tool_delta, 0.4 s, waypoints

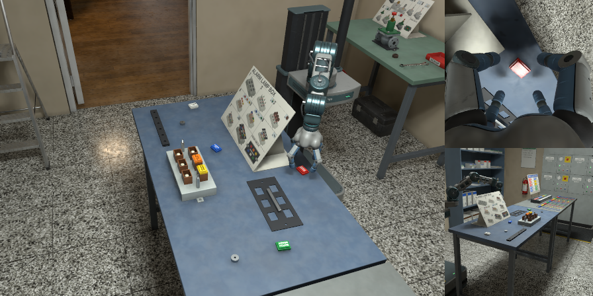R 361 983 1242, 0 100 0, 49 0 -87, 94, tips 0 -57 157, 57 0 157, 0 56 157, -56 0 157. Base. Camera 1045, 2 60 80, 100 -3 0

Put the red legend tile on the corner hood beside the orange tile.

R504501510500500499505t500498500i503500500m500503500r497500500 B500500500
